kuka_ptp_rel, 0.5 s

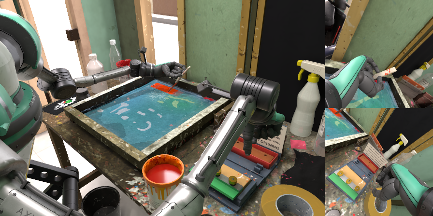R joints 59 38 -38 91 62 -75 -6, 599 -164 196, -1 1 -100, 78 62 0, 18, tips 15 23 124, 15 70 126, 6 43 74, -10 40 66, -22 39 59. L joints 25 38 3 66 110 -35 -3, 649 409 143, 55 -79 -28, -83 -55 -9, 4, tips 17 -33 107, 18 -60 108, 7 -45 62, -10 -43 56, -22 -42 51. Torso joints 224. Base. Camera 277 -567 597, 22 83 -51, 95 -30 -7

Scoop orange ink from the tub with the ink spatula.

L: PTP_REL {A1 -1.41, A2 2.10, A3 6.76, A4 -5.20, A5 4.13, A6 -8.05, A7 -5.36}
L: GRIP(0.0)
